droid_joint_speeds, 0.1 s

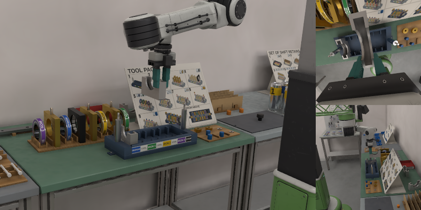R joints -100 80 101 142 -76 -92 137, 523 122 244, 0 0 -100, 0 -100 0, 32. Torso joints 588. Base. Camera -753 1068 584, 78 -57 -26, -58 -81 5

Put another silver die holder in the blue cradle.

[-0.67, 0.00, 0.64, -0.33, 0.48, 0.51, 0.84, 1.00, -0.013, 0.000, 0.000, 0.00]
